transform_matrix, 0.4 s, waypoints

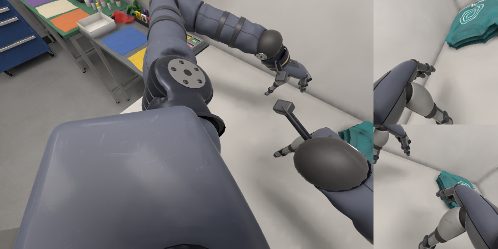R 390 136 1002, 14 14 -98, 96 21 17, 96, tips 15 -12 123, 21 106 124, 4 106 125, -13 107 122, -28 104 102. L 492 352 971, 23 -5 -97, -95 20 -24, 96, tips 15 12 123, 21 -106 124, 4 -107 126, -13 -107 122, -28 -104 102. Base. Head 80 62. Camera 62 65 1371, 8 46 -88, 98 -17 0
right matrix: -0.226 0.964 0.144 0.390 0.969 0.206 0.139 0.136 0.104 0.170 -0.980 1.002; gripper: 0.096; thumb: 0.015 -0.012 0.123; index: 0.021 0.106 0.124; middle: 0.004 0.106 0.125; ring: -0.013 0.107 0.122; little: -0.028 0.104 0.102
left matrix: -0.205 -0.951 0.233 0.492 -0.979 0.199 -0.048 0.352 -0.001 -0.238 -0.971 0.971; gripper: 0.096; thumb: 0.015 0.012 0.123; index: 0.021 -0.106 0.124; middle: 0.004 -0.107 0.126; ring: -0.013 -0.107 0.122; little: -0.028 -0.104 0.102
base: 0.000 0.000 0.000
head: 1.396 1.082

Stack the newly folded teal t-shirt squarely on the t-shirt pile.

right matrix: -0.225 0.963 0.144 0.390 0.969 0.206 0.139 0.136 0.104 0.171 -0.980 1.002; thumb: 0.016 -0.012 0.123; little: -0.028 0.104 0.103
left matrix: -0.205 -0.950 0.234 0.491 -0.979 0.199 -0.048 0.351 -0.001 -0.239 -0.971 0.972; index: 0.021 -0.107 0.124; little: -0.028 -0.105 0.102
base: -0.028 -0.003 0.202
